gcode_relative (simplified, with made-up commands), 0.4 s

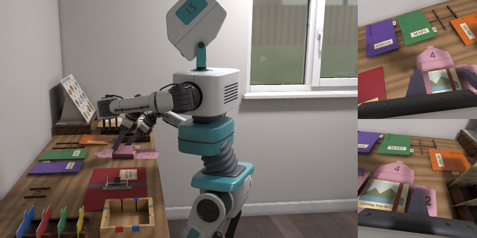R 559 -144 18, 62 27 -74, 40 -92 0, 0. L 510 27 60, 45 18 -88, 37 -93 0, 0. Base. Camera -606 1557 602, 44 -87 -21, -89 -45 0

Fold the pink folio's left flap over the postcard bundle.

T2 G91 G1 X10.2 Y-19.6 Z-14.4 A-1.0 B3.5 C1.4 S0.5
